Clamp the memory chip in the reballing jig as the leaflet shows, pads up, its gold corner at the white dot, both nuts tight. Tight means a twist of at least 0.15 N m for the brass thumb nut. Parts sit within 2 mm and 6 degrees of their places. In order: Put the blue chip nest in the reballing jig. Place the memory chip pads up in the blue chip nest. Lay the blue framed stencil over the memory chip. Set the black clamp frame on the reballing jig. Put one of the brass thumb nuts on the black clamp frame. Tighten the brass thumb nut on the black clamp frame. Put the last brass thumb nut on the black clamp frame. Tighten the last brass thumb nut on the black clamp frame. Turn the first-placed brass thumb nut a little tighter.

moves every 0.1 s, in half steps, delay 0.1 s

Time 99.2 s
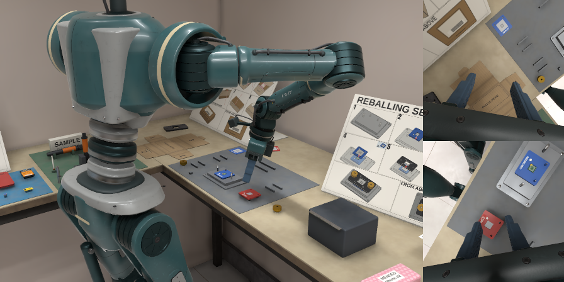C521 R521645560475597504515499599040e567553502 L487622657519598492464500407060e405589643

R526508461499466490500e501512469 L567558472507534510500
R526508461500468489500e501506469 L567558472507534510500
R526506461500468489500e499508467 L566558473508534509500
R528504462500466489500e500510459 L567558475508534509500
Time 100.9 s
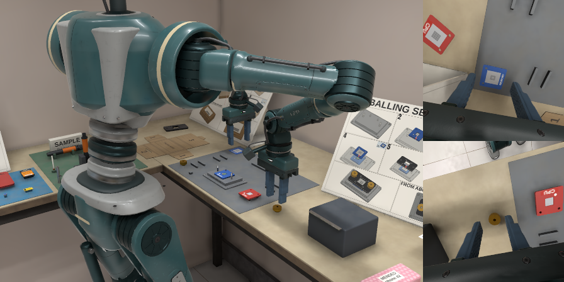C521 R538649536500600501444499583040e564558474 L520651643500600500417500444060e446590630

L500546500501500501500
L500540500
L500524500
L500518500
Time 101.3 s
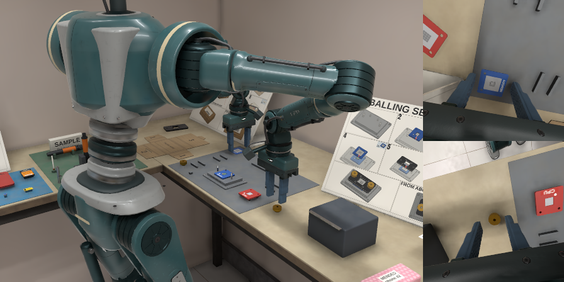C521 R538649536500600501444499583040e564558474 L520657643499600501417500444060e447592628

L500516500
hold
hold
hold
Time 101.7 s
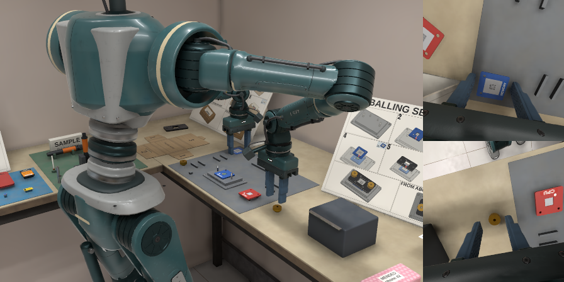C521 R538649536500600501444499583040e564558474 L520659643499600501417500444061e448592627

L500512500
L500514500500500500500
hold
hold
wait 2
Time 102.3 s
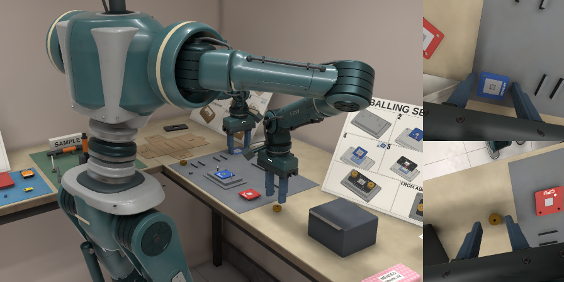C521 R538649536500600501444499583040e564558475 L520659643499600500417500444061e448592627

L500514500500500500486
hold
hold
hold
hold
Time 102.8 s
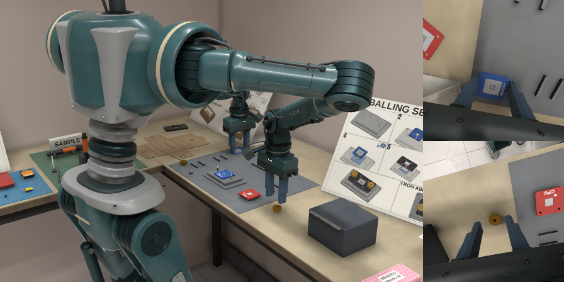C521 R538649536500600501444499583040e564558474 L520659643499600500417500444048e449592627

hold
L496514501489500494500
L496512501479498487500
L493512501472498482500
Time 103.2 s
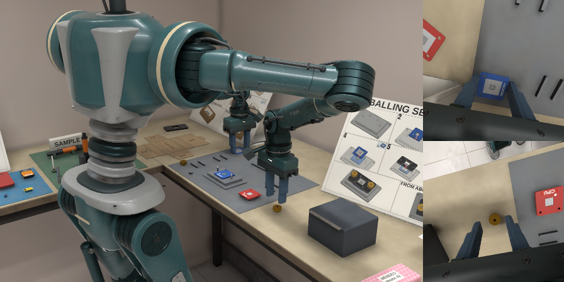C521 R538649536500600501444499583040e564558474 L521659643503600495417500444048e447593628

L494512500472500482500
L494512500483500488500
hold
hold
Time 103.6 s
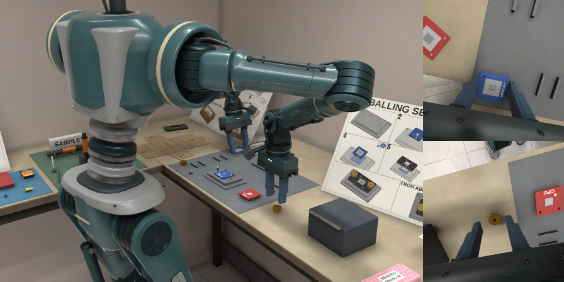C521 R538649536500600501444499583040e564558474 L521659643513597480417500444048e443594630

L493484490
L489458474
L488446447503500500500
R500500500 L482458420503500503500e467520501
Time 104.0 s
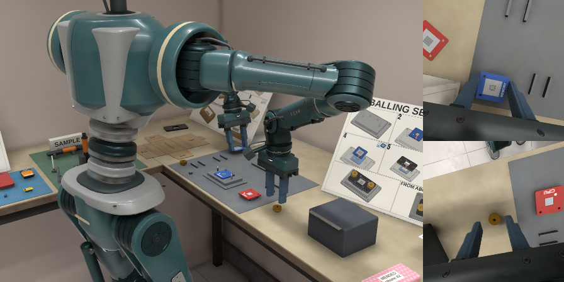C521 R538649536500600501444499583040e564558474 L519653639513597480417500444048e438595632

L478474410503500503500e473526492
L479482409503500503500e479524490
L478486408503500503500
L478488405503502503500
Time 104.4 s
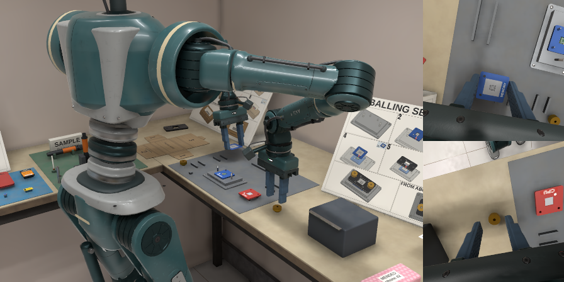C521 R538649536500600501444499583040e564558475 L514647619512598483417500444048e433600630

L479486406503502503500
L479488406
L479494406503500503500
L479500409503500503500e509524469
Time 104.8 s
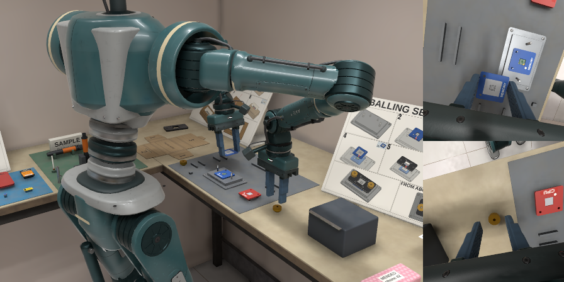C521 R538649536500600501444499583040e564558475 L510644601510598485417500444048e433603628

L486514433
L491530462501500501500
L496522484
L499506496
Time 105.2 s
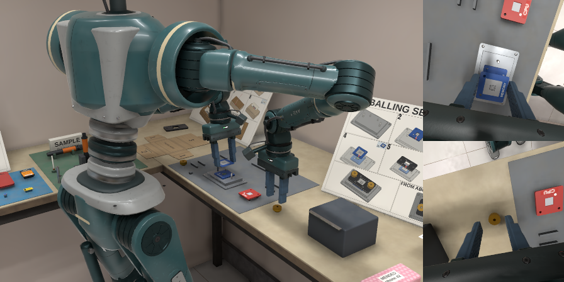C521 R538649536500600501444499583040e564558475 L506648586509599487417500444048e434608622

L500500500
hold
L501502501
L503514500
L504522499
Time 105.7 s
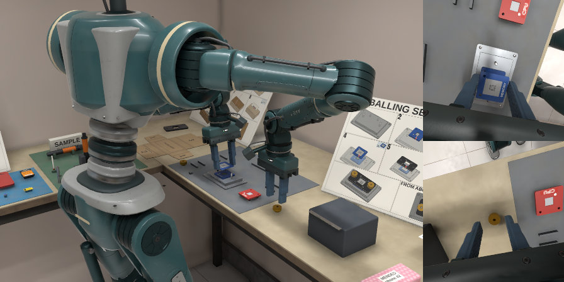C521 R538649536500600501444499583040e564558475 L506649586509599487417500444048e434608622

L504520499
L501514499
hold
hold
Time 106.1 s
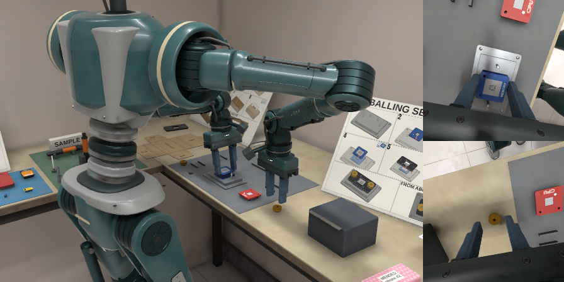C521 R538649536500600501444499583040e564558475 L507653585509599487417500444048e434609621

hold
L500504500
L500508500
L500510500
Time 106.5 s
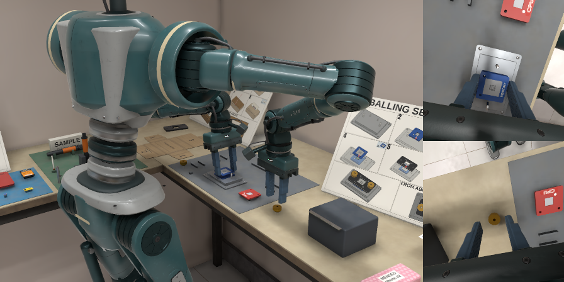C521 R538649536500600501444499583040e564558475 L507654585509599487417500444048e433609621

L500510500
L500510500
hold
L500500500
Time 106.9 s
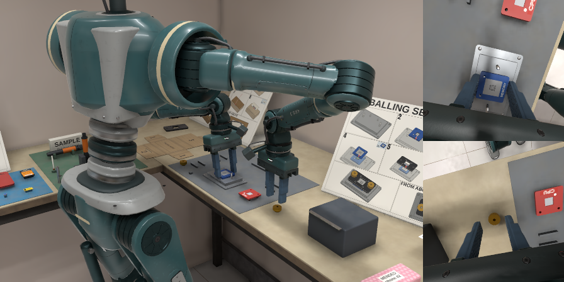C521 R538649536500600501444499583040e564558475 L507655585509599487417501444048e433609620

hold
hold
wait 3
L500500500500500500509
hold
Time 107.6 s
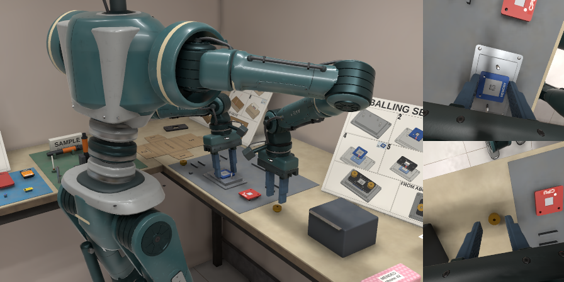C521 R538649536500600501444499583040e564558475 L507655585509599487417500444048e433609620

hold
hold
L499496501
L495470513499498501500
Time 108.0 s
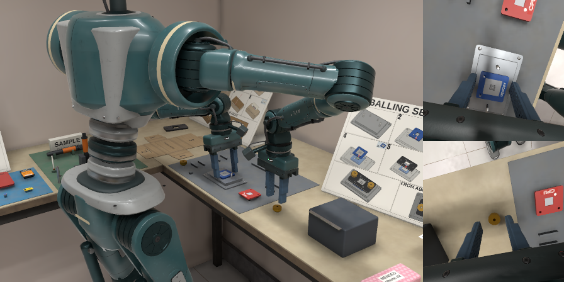C521 R538649536500600501444499583040e564558475 L507654585509599487417500444057e433609621

L489442527497492500511
L478450555496482496500
L468472583493474493500
L462492597492470494500
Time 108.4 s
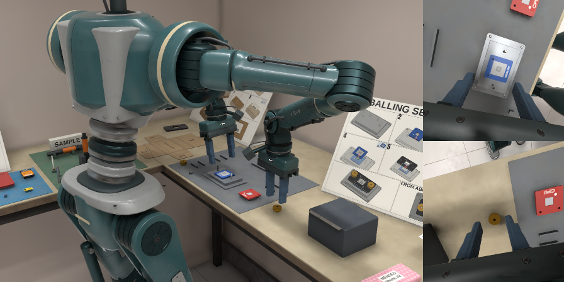C521 R538649536500600501444499583040e564558475 L504645595512598486423500436068e429606625

L462502600492468494500e420494524
L462506600493468493500e422494517
L462506600495468491500
L461506601495468491500
